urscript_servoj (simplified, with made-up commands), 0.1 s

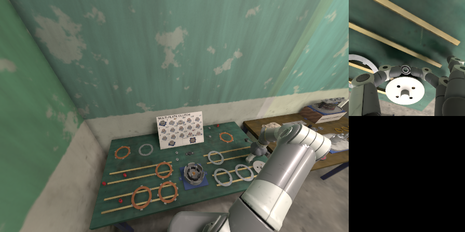R joints 50 58 15 78 -31 54 11, 560 -423 21, 0 0 -100, 58 -82 0, 19, tips 0 -24 158, 30 106 170, 0 18 160, -30 107 170. Torso joints 804. Base. Camera 26 158 865, 78 2 -63, 3 -100 0
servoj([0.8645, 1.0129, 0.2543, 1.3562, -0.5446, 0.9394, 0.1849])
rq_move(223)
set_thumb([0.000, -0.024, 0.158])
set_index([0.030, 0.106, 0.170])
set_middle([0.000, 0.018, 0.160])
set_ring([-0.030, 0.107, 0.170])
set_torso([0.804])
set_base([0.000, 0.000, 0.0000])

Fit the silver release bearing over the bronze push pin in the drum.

servoj([0.8298, 0.9255, 0.2445, 1.4910, -0.5188, 0.8848, 0.2813])
rq_move(248)
set_thumb([0.000, -0.021, 0.157])
set_index([0.030, 0.101, 0.174])
set_middle([0.000, 0.015, 0.158])
set_ring([-0.030, 0.103, 0.172])
set_base([0.000, 0.000, 0.0004])
